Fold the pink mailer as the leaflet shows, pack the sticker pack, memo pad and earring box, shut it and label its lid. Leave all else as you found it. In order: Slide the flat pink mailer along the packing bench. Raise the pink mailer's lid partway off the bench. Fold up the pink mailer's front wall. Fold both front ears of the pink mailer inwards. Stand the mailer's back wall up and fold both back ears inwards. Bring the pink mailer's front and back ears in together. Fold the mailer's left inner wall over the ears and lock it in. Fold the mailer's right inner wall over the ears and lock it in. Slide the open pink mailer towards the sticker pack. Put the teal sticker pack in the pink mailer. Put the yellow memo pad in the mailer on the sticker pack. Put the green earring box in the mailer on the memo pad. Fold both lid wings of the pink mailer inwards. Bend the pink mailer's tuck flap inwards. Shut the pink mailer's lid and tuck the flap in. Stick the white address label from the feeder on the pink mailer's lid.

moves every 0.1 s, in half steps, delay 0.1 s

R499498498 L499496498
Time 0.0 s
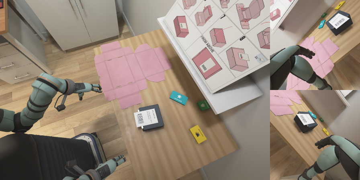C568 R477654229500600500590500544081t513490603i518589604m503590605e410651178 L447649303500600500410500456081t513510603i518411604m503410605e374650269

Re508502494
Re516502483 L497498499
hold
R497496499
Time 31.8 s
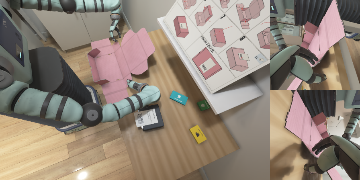C568 R501680332506583556407485533038t513514604i518565605m504565605e458624273 L470680422539583460553516584039t513486605i518435606m504435605e402627433

hold
L493496499
R496494500 L491494500
L493494499
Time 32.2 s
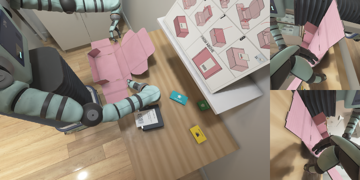C568 R501680332506583556407485533038t513514604i518565605m504565605e458624273 L470681422539583460553516584039t513486605i518435606m504435605e402627433

hold
hold
R482504513 L490504480
R467512525t500503500i500498500m500497500e486526502 L485510463t499497500i500504500m500502500
R467514520t500505500i500495500m500495500e486528502 L484510466t499495500i500506500m500505500
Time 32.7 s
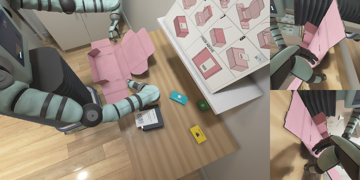C568 R499681333506583555407485533038t513514604i518565605m504565605e458625272 L469681420539583460553516584039t513486605i518435606m504435605e400629434

R475510512m500495500 L485510474501500497500i500506500
R486504507t500504500i500495500m500495500 Lt500495500i500506500m500505500
Rt500504500i500495500m500495500 Lt500496500i500506500m500505500
R497498499t500504500i500495500m500495500 L497496499t500496500i500507500m500505500
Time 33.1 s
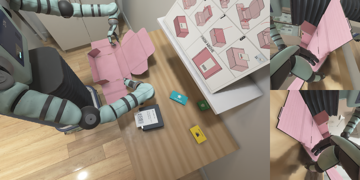C568 R494684337506583555407485533029t513518604i518560605m504559605e455629271 L467684415540583461553514584028t512482605i518441606m504440605e395635434

Rt500504500i500495500m500495500 Lt500495500i500507500m500505500
Rt500504500i500495500m500495500 Lt500495500i500507500m500505500
R495494498t500504500i500495500m500495500 L495496498t500495500i500507499m500505500
R482484495t500499500i500495500m500499500 L483486493500498500500t500501500i500502499m500505500
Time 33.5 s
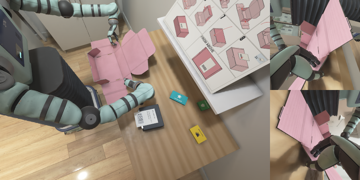C568 R494684337506583556407485533019t513523605i518554605m504554606e455629271 L467684415540583460553514584017t513477605i518448606m504446605e395635434

R466474494500502500500t500499500i500495500 L468474484500496500500m500505500
R456474497i500495500 L460472477500496500500m500505500
R453478498500502500500i500495500 L459478475500496500500m500505500
R452484501497506499500i500494500 L461484474501492502500m500505500
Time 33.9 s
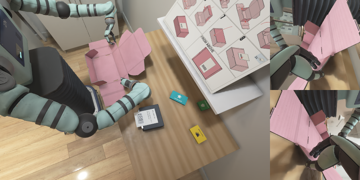C568 R488680336507583555407485534016t513522605i518548605m504553606e453629263 L461680412541583462551514585014t512478605i518451605m504452605e386639438

R454486506496514500500t500506499i500496499m500497499 L462488472502484504500t500496499m500500499
R460490513489532501500t501517496i499491496m500493498 L470492470508466507500t501488497i499506498m500501498
R462494518482550500500t502526490i499487492m500490496 L478494468514450511500t501490498i499505499m500500499
R464494522479558499500t503525489i499487492m500491496 L482494467514442511500
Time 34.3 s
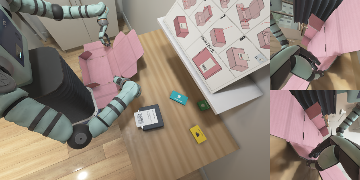C568 R479678337515586549413488547007t513527604i517541604m504550605e448630253 L454678406543586472537512592009t512475604i518451605m504455604e374645440

R467494525483560502500t503517492i500490495 L486494467511440510500e457528485
R472496529487560504500m500497499 L492496469508440512500e471528476
R474500530487562504500t503494504i501504503m500500503 L496500469506438513500t500498500i500501500m500502500e481526469
R478500533491562504500t503496504 L501500469503438510500t500497499i500502499e486528462
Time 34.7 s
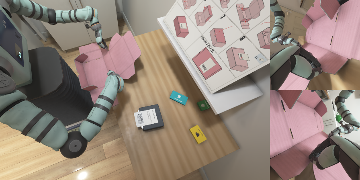C568 R473677342531592525443497582000t510537600i516538603m504544602e446627247 L451677400541591500491504600001t513469603i517455604m504456604e364651437

R482500535495562504500m500498502 L501500469501438506500t501495499i500503499m500502500e491530453
R484502536499564503500t502502501m500497500 L503502470500438504500t501494499i500503499m500502500e492534442
R489500536504564500500t502503500i500499500m500499500 L509502473497438499500t501494498i500503499m500502499e494534427
R495502536515560495500t502512496i499492497m500496498 L516502473493440490500t501494498i500505498m500503499
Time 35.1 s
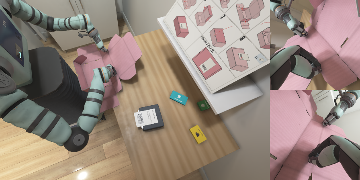C568 R468679349535594505487500599000t511533604i518542605m504543605e443636253 L451678393531593519446501584000t513466603i517457604m504458604e361658427

R499504536523556487500t503514495i499489496m500496498 L518504473491442482500t501493497i500506498m500503499
R504504531525552483500t502505498i500495498m500498499 L523504478492446475500t501492497i500507498e480520441
R509502529525548483500t502502499i500497499m500499500 L526504481494448469500t501491497m500503499e488508470
R512502525521544483500i500499499 L529504486494450469500t500501502i500501501m500498501e498504481
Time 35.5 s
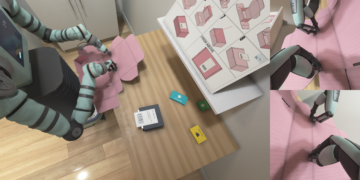C568 R469679357542590503529484594000t511536604i518541605m503542605e429652263 L456679388532591526416514552000t513465602i518458604m504460604e357664410

R513502523517538485500t501503499 L529502491495456471500e507502481
R508502512511522490500 L518500496498476481500t500500501m500498501e507500488
Lt500497501e504500498
R499500498 L500498500500498500500t501490496i499507497m500503499
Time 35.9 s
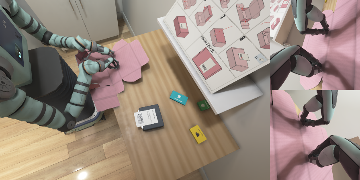C568 R471679362551586502550468581000t511534604i518540605m503541605e417661272 L462680386539585534409533524000t513466604i518457605m504458605e358665406

L497498499t502480491i498514494m501507497
Lt502486494i498510496m500505498
L498498501t501497499i499504499m500501500
Rt501503499i500501500 Lt501500500i500503499m499500500
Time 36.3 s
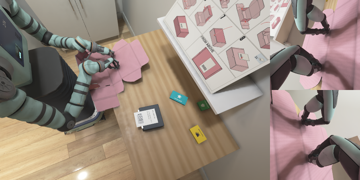C568 R472680362552586502550468580000t511534604i518540605m503541605e417661272 L462680386539586534408533523000t512463603i518458605m504460605e358665406

R500500500 L501498502i501503499
L502500504
L501498502t500498499
hold
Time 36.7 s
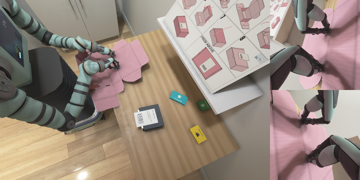C568 R472680362552586502550468581000t511534604i518540605m503541605e417661272 L462680386539586534408532524000t512466604i518459605m503460605e358665406

Ri501501500
hold
R497496493496492502500 L492498502502510504500e505492529
R490496478484472508500 L477496509508530516500e509480575
R483496468475454512500 L465496515510546526500e515468601
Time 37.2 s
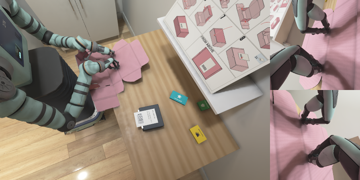C568 R472680361551586502548469582000t511534604i519540605m503541605e418660271 L462680386539586533409531527000t512466604i518459605m503460605e358664409

R481494465471446514500 L460496515510554531500
R485494463473442513500 L464496517511558528500
R492496460478436510500e579410442 L467496525510564522500
R500498458484432508500 L470496530507568514500i501500500
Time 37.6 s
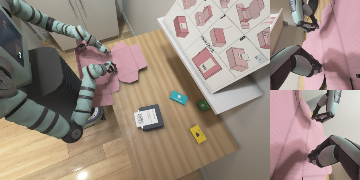C568 R468680354543590503514490599000t511534604i519540605m503541605e434647258 L454680389533590527422510562000t512466604i518459605m503460605e361656431

R502496459487432506500 L474496533504568513500e516416590
R505494464492444506500t501502499i500503501m500501500 L478496528503556512500
R504494480495470504500t500493500i501510502m500509501 L488496517501530506500
Rt500483500i501521502m500516501 L495496504499510503500i499500500
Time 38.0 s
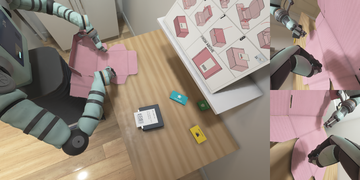C568 R468680346536593513467500594000t511534604i519540605m503542605e447626249 L449680395535592516459500591000t512466604i519460605m503460605e365639450

Rt500478500i501526501m500518500
Rt501483500i500519499m500517499
R499498498t501491500i499511498
Rm500506500
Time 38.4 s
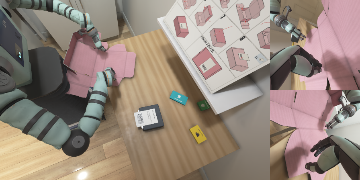C568 R468680345534593513463500593034t511515604i519563607m503560605e448625248 L448680396534593514463500593000t512466604i518459605m503460605e365638451

hold
Ri499500500
Rt501501500i499499500
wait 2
R497488499
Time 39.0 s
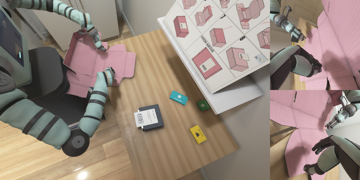C568 R468680345534593513463500593041t512512604i518566605m503566605e448625248 L448680396534593514463500593000t512466604i518459605m503460605e365638451

R497470499502500499500
R493460499503498492500
R486470494509498478500
R480488490516500464500
